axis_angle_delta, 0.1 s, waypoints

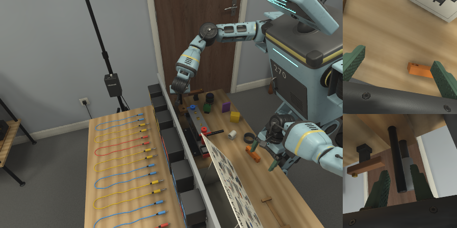R 549 -308 134, -16 -65 -74, 97 -25 1, 34. L 329 236 87, 26 5 -97, 19 -98 0, 106. Base. Camera 790 719 937, -12 -73 -68, -96 25 -9

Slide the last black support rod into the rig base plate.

right position: -0.1 -0.6 -0.6; rotation: 0.73 -0.11 -0.67 0.7
left position: 0.1 -0.1 0.1
base: 0.1 0.0 0.0
